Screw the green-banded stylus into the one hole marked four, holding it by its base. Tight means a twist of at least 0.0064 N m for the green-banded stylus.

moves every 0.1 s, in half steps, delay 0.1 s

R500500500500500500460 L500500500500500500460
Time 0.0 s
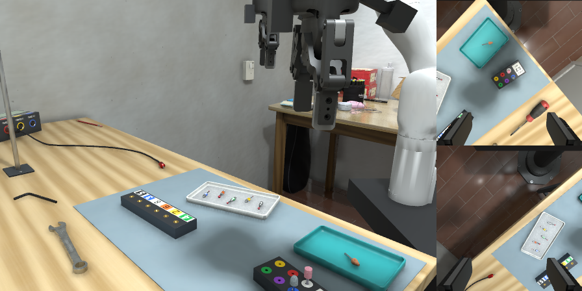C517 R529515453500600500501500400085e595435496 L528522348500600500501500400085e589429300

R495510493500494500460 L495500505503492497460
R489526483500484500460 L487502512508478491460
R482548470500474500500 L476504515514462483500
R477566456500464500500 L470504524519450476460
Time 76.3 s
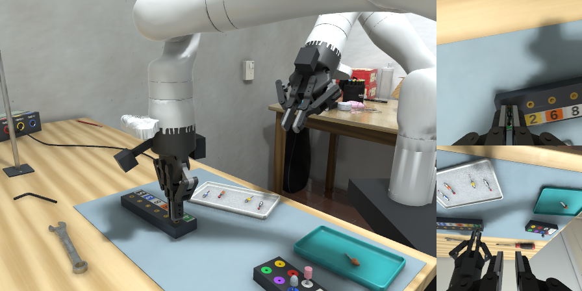C517 R536537407459576450577500436015e589450518 L483572389500600500454500589005e547482344

L500500500500554500500
L500500500500552500500
L500500500500552500500
L500500500500552500500
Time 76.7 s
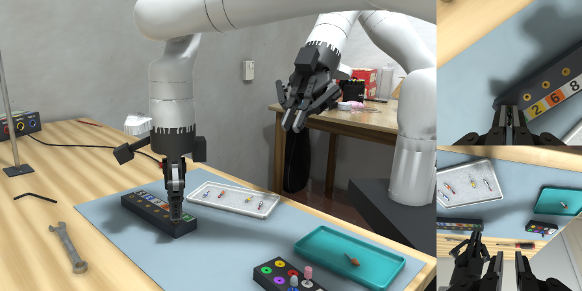C517 R536537407459576450577500436015e589450518 L483572389500600500494500600005e546482343

L500500500500552500500
L500500500500552500500
L500500500500554500500
L500500500500554500500
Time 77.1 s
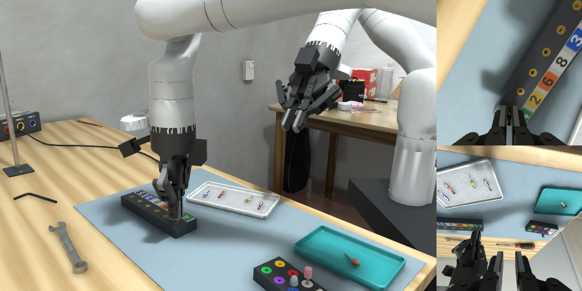C517 R536537407459576450577500436015e589450518 L483572389500600499535501594005e546482342

L500500500500552498500
L500500500500552498500
L500500498502552500500
L500500498502552500500
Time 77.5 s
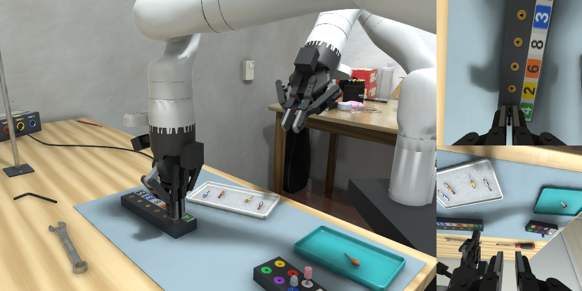C517 R536537407459576450577500436015e589450518 L483572389500600500569500572005e545482341

L500500500500552500500
L500500500498552500500
L500500500500554500500
L500500498500554498500
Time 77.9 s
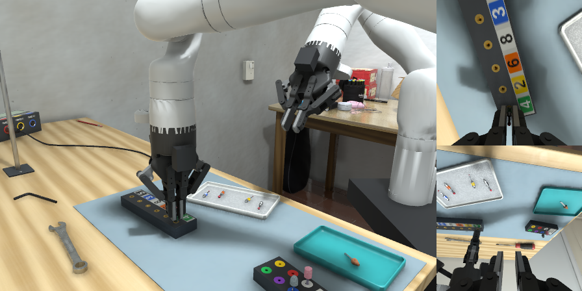C517 R536537407459576450577500436015e589450518 L483572389500600500593500538006e544482340

L500500498500552500500
L500500498500552500500
L500500498500552500500
L500500500500552500500
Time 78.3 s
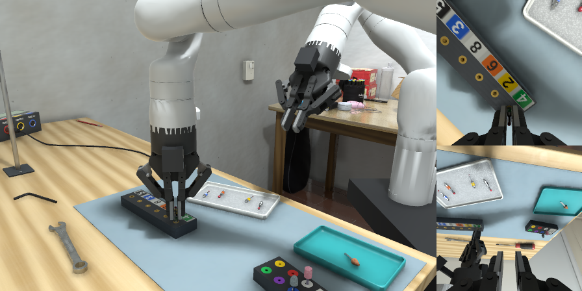C517 R536537407459576450577500436015e589450518 L483572389499600500600501498006e543482338

L500500500500552500500
L500500500498552498500
L500500500498552500500
L500500500500554500500
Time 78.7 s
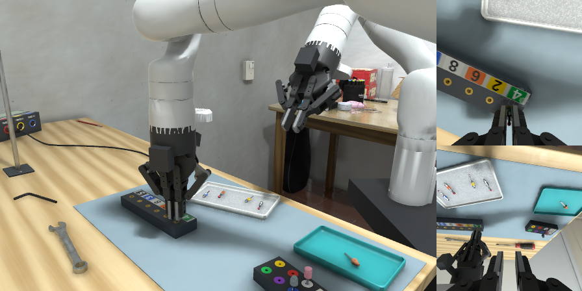C517 R536537407459576450577500436015e589450518 L483572389500600500591500458006e542483338

L500500498500554500500
L500500500500552500500
L500500500500552500500
L500500500500552498500e490510490
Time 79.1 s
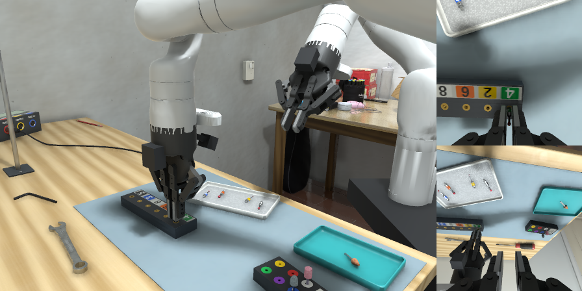C517 R536537407459576450577500436015e589450518 L483572389500600500566500425006e541483336

L500500500500552500500e485514485
L500500500500550500500e483514482
L500500500500546500500e485516485
L498500500500526500500
